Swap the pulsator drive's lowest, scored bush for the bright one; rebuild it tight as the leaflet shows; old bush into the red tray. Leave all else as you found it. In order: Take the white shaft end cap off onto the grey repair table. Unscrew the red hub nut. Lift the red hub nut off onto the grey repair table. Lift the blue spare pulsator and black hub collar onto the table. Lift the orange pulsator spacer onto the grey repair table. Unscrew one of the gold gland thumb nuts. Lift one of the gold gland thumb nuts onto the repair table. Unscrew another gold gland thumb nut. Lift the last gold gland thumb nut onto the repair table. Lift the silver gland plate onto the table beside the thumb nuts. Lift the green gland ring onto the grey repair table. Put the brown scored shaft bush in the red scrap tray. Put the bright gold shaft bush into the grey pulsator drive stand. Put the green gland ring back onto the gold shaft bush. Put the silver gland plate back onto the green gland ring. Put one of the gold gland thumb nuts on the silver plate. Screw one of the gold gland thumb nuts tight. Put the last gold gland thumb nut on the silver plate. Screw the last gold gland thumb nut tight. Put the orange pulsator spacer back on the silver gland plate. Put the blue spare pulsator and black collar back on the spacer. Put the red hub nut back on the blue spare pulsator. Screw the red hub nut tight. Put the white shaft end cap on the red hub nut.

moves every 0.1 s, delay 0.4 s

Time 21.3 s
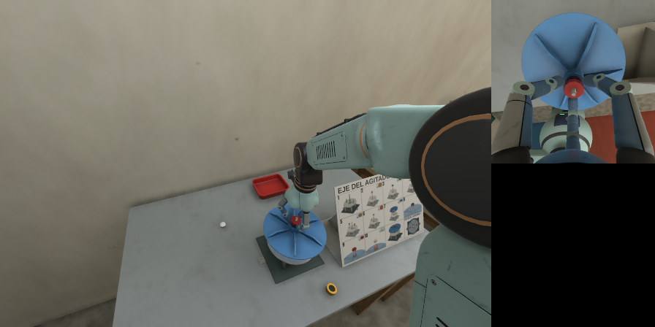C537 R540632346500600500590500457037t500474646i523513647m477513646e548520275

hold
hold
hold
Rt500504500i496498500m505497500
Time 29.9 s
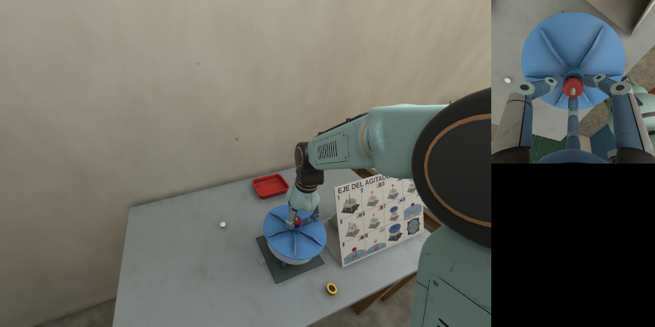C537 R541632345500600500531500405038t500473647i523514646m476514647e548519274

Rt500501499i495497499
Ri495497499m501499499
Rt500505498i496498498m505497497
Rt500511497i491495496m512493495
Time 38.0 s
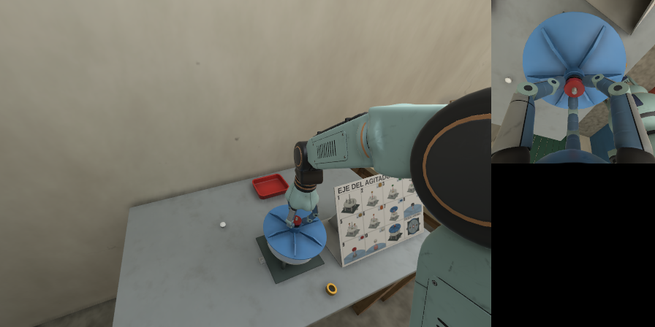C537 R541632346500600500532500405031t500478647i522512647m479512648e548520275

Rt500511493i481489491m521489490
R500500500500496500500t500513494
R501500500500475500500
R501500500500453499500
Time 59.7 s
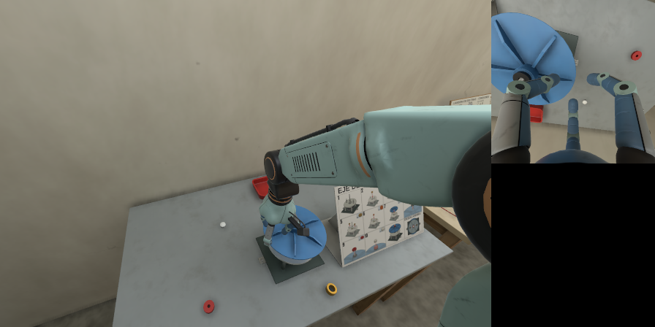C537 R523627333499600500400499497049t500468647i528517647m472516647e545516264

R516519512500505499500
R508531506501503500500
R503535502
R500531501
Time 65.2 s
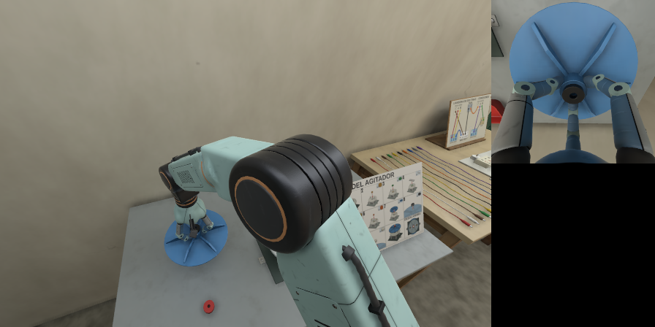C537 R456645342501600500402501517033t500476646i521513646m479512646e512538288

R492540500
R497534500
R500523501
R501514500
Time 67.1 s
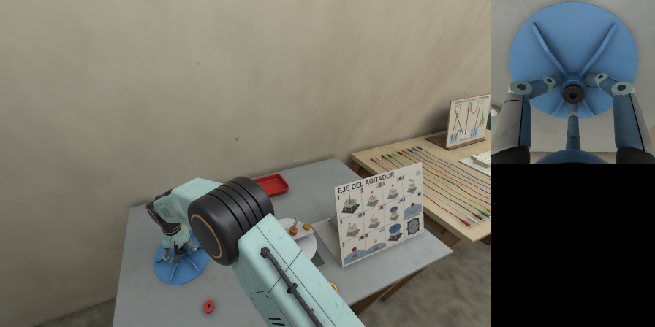C537 R441676341500600500402500517044t500470646i526516647m475515646e495562296

R500494500
R500484500
R501471500500501500500
R503460500
R509453500500504500500
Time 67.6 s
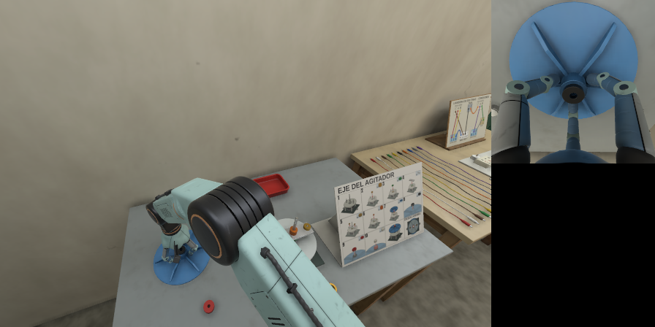C537 R441676341500600500402500517049t500468646i528516647m472516646e495562296

R519452500500508500500
R530458501499513500500
R540468502499518500500
R547476503500521500500
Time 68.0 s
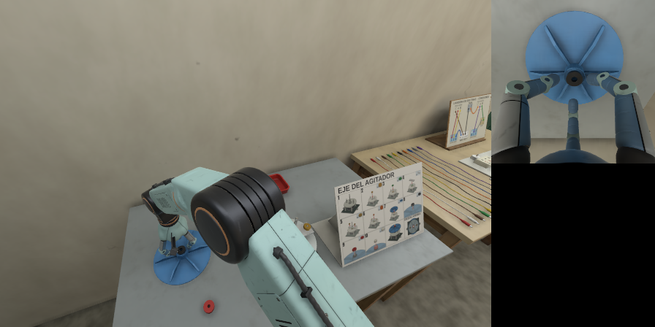C537 R442662341500600501402500519049t500468646i528516647m472516646e498555293

R551481502500523500500
R552484502499524499500
R551485502499523499500
R552485502499523499500
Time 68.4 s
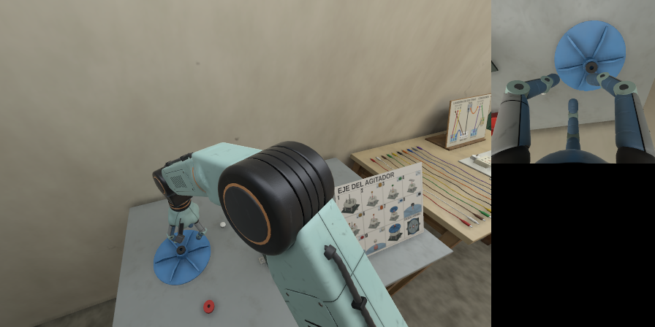C537 R456645342499600500408499540049t500468646i528516647m472516646e509541289

R553485502500524500500
R552485502500523500500
R551485502499523499500
R551485503499523499500
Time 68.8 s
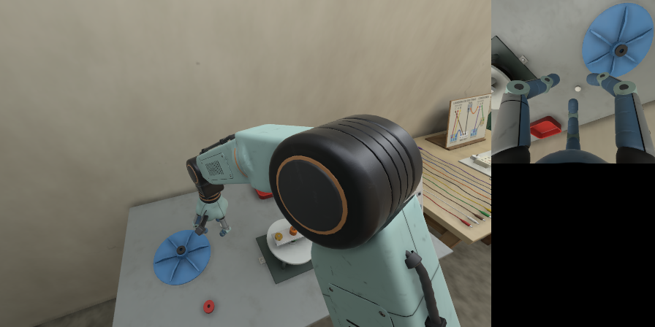C537 R478638343499600500428499569049t500468646i528516647m472516646e522531285

R552485503500523499500
R552485502500523499500
R552484501500524499500
R551485502500523499500
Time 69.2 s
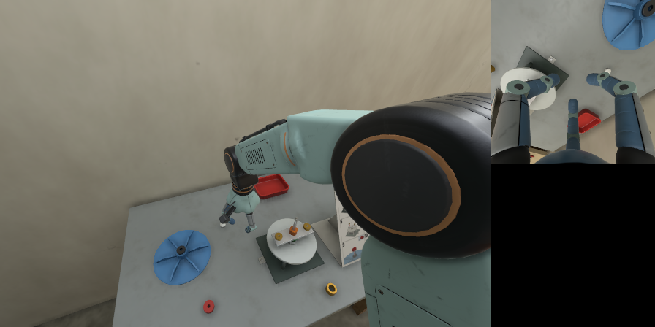C537 R501631344499600500456500590049t500468646i528516647m472516646e534523279

R549486502500522499500
R542495502499519499500
R532509502500514499500
R520525502500509499500
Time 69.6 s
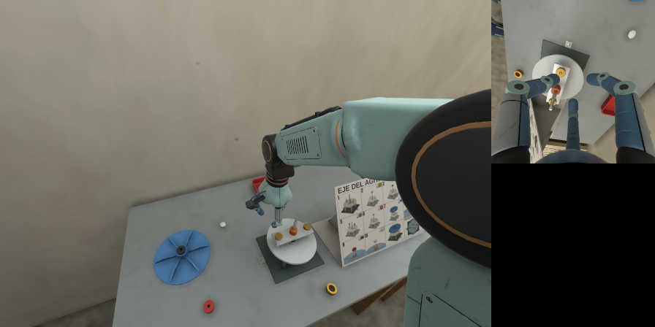C537 R523625345499600500490499599049t500468646i528516647m472516646e543519273

R509538501
R502543500500501500500
R500540500
R500529500
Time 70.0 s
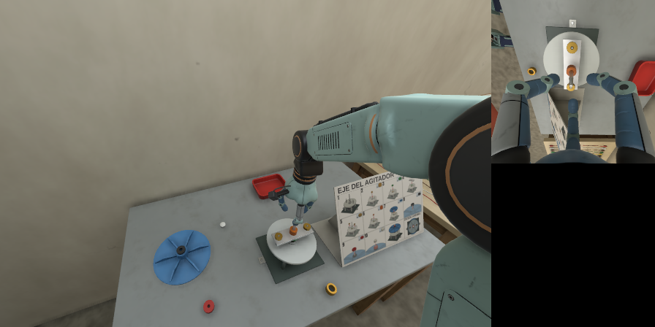C537 R539625346500600500515500599049t500468646i528516647m472516646e548518270

R500520500
R500511500
R500505500
hold
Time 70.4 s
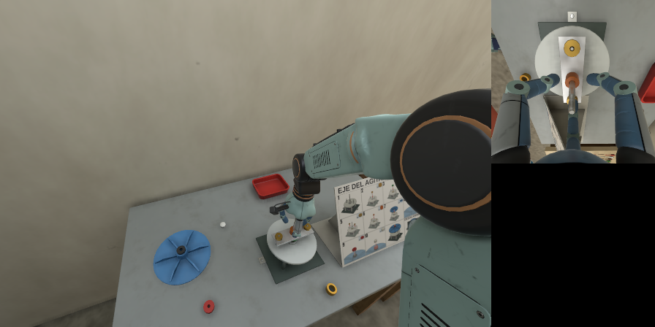C537 R541642345500600500518501598049t500468646i528516647m472516646e548522279

hold
hold
hold
Rt500504501i495497500m504498500
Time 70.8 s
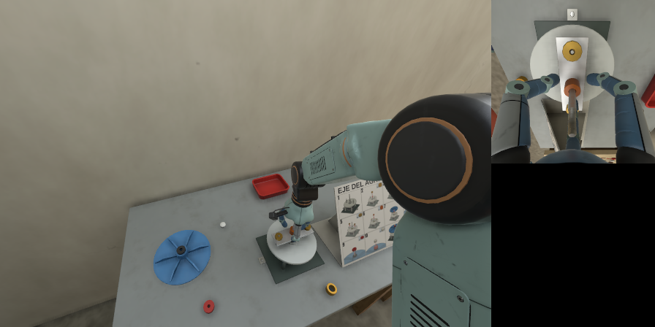C537 R541647345500600500517500598049t500468646i528516647m472516646e547524283

hold
Rt500504500m504498500
Rt500506500i495497500m504498500
Ri495497500m504498500
Rt500505500i495497500m504497500
Rt500505500i495497500m504497500
Rt500505500i495497500m504497500
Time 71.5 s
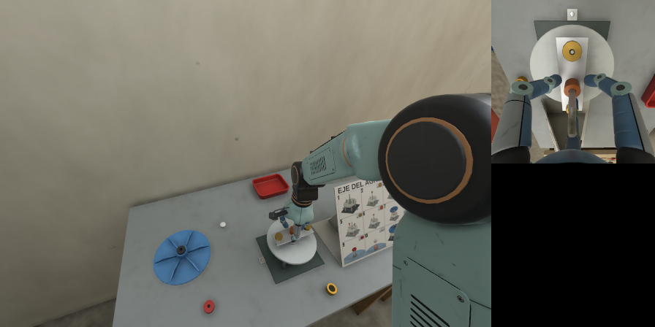C537 R541647345500600500517500598040t500472647i524514647m475515646e547524283

Rt500505500i495497500m504498500
Ri495497500m504498500
Rt500500499i499499499m504498500
Rt500506498i493496497m505497498
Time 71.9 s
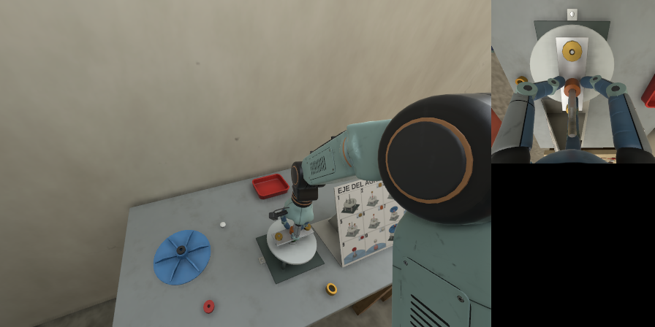C537 R541647345500600500517500598028t500478647i518511647m480512646e547524283

Rt500515493i483490489m515491491
Rt500522489i475485483m523487484
R500498500t500517492i480487487m518489489
R500494500
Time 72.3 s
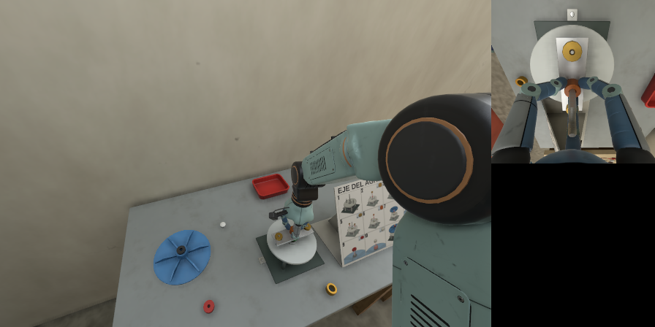C537 R541647345500600500517500598022t500480647i515509648m483510647e547524283

R500492500
R500493500i481487488
R500496500
hold
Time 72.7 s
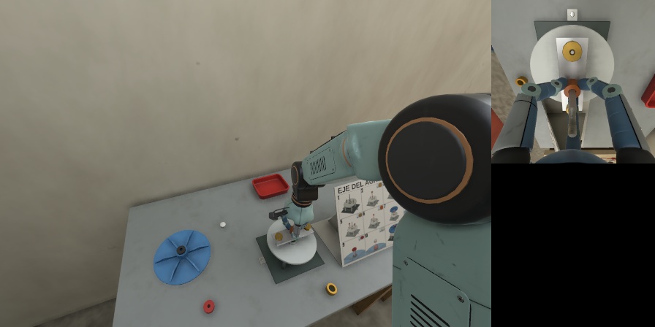C537 R541646345500600500517500598018t500482647i513509646m485509645e548524283

hold
R500490500i482487489m516490491
R500479500t500516493i483488490m515491492
R500467500t500515493i484488490m514491492
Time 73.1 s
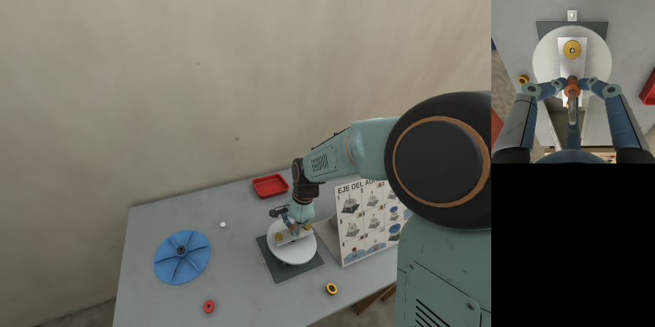C537 R541644345500600500517500598019t500482647i514509646m485509646e548523281

R500460500i485488490
R500457500i484488490
R499460499500501500500t500517491i482487488m516490490
R495470501500504500500t500518491i480486487m518488489
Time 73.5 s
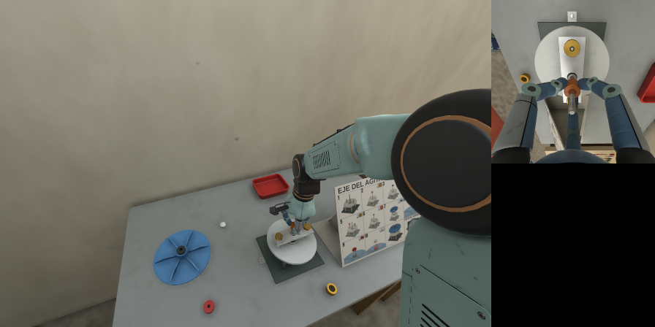C537 R541639345500600500517500598019t500482647i514509646m485509646e548521278

R489481503499508500500t500519490i480485486m519488488
R481498505499513500500t500516492i483486489m516490491
R474514507500518500500t500513494i486488492m512492493
R468525508500522500500t500514493i485488490m513491492
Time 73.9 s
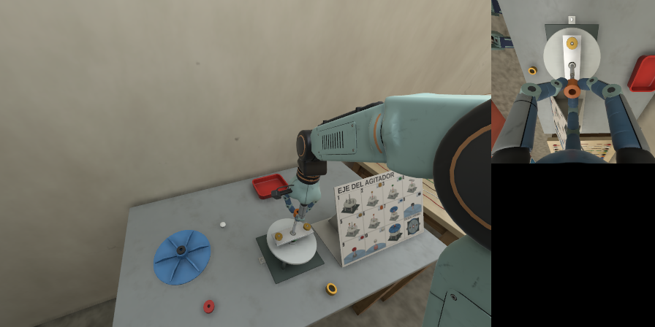C537 R541622345500600501518499598019t500482647i514509646m485509646e549517269

R464531509500525500500t500516492i483487489m515490491
R463533510501526501500t500518491i481485487m517488489
R463533509501526501500i480485487m518488489
R463532509500526501500
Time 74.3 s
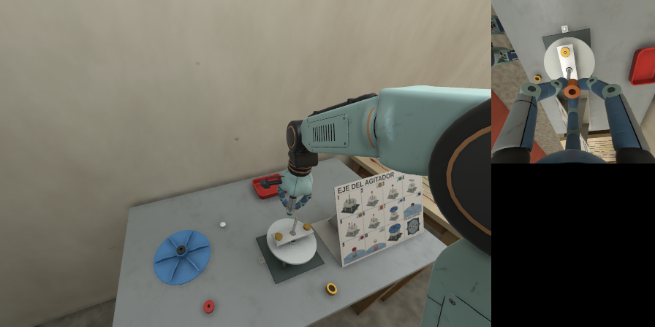C537 R533620347500600500536500593019t500482647i514508647m485509646e547518271

R463533509500526501500i481485487
R463535509501526501500
R464535509501526501500
R468538508501523501500
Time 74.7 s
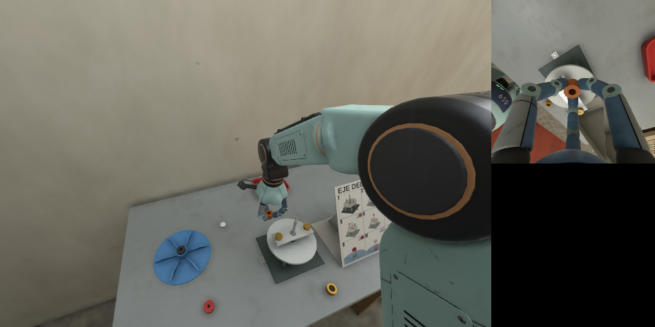C537 R517634351501600500569500573018t500482647i514508646m485509646e540524282

R473541507501519501500
R480544505501514501500
R486544504501509501500
R493538502500505501500
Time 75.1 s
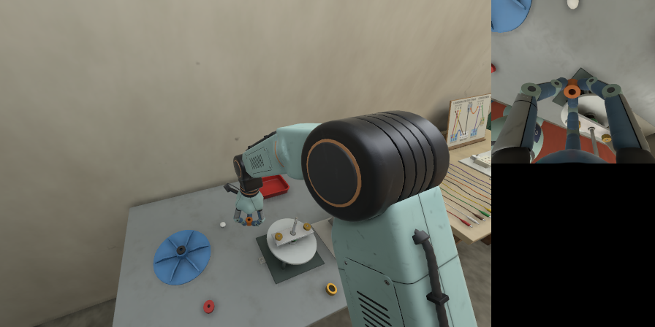C537 R501648355501600499591500541018t500482647i514508646m485509646e531533292

R497531501
R500522500t500516492i485486489m515490491
R500514500501500500500t500513494i488487492m512492494
R500507500
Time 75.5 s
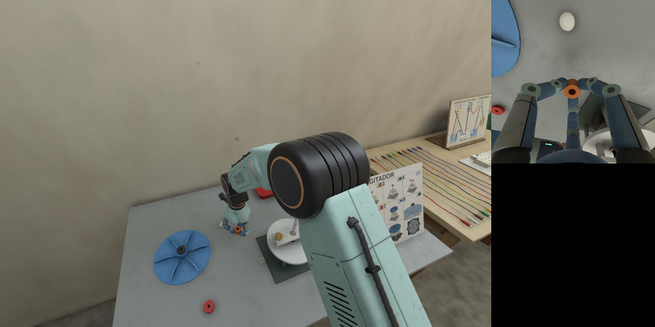C537 R492667357500600500598500520018t500482647i514508646m485509646e523545301

Rt500514494
Rt500514493
R500501500
hold
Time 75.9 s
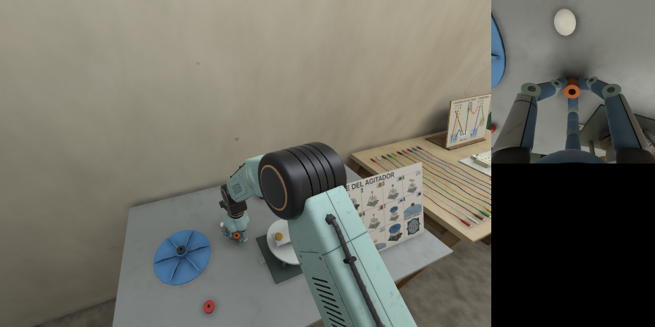C537 R491677357500600500598500518019t500482647i514508646m485509646e521551306

hold
Rt500512495i489490494m510493495
Rt500504498i496497498m503497498
Rt500499500i501500500m499501500
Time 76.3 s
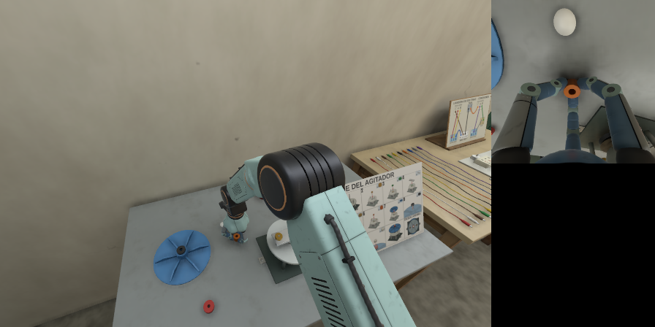C537 R491678357500600500598500518019t500481647i514508647m485509646e520551306

Rt500497500i503501500m497502500
Rt500495500i504502500m496502500
Rt500494499i508504499m494503500
Rt500494500i508505500m496502501
Rt500498500i504503500
Ri501501500
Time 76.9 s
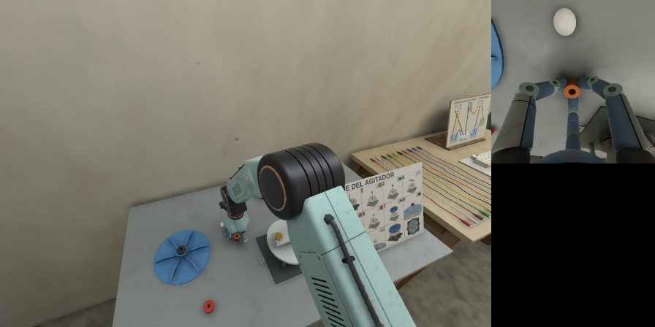C537 R491678357500600500598500518024t500479647i516509647m482510646e520551306

Rt500501500
R500498500t500501500
R500489500
R501478500
R502465499500501500500
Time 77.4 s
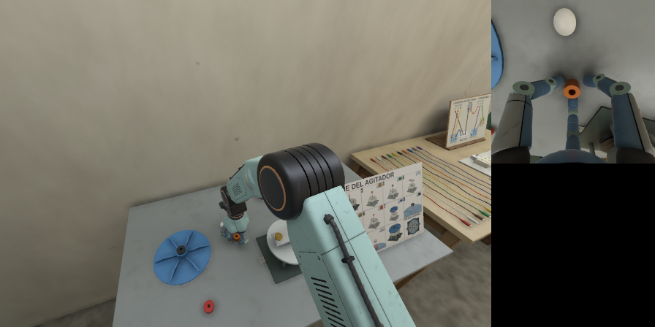C537 R491678357500600500598500518036t500474646i523513647m478512647e520551306

R504456499500503500500
R511451498500506500500
R520452498499510500500
R529457497499516500500
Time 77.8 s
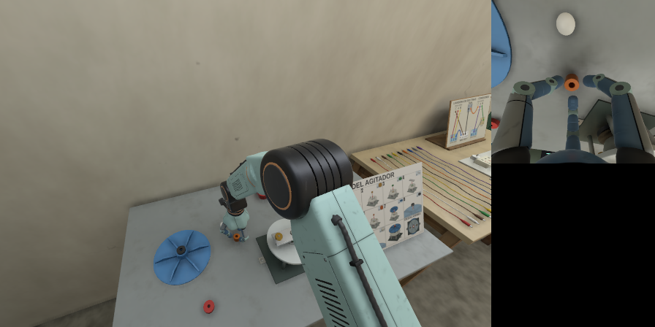C537 R492671357500600500598500518035t500474646i523513646m478512647e522548304

R536463496499520500500
R542467495500523500500
R546471494500525499500
R546473494499525499500
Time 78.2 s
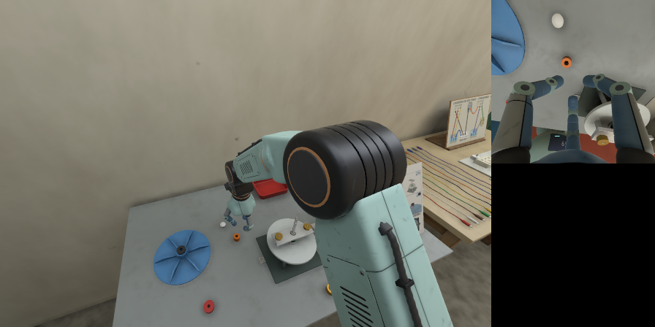C537 R498651357499600500600501506035t500474646i523513646m478512647e528537295

R546473495499526500500
R547473495499526500500
R547474494499526499500
R546475495500525499500
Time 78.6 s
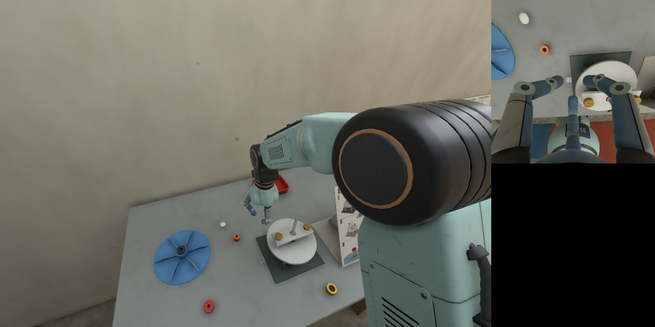C537 R516637354500600501596501471035t500475646i523513646m478512647e538527286

R545480495500525499500
R541493495500522499500
R534509497499518499500
R522528499499512499500
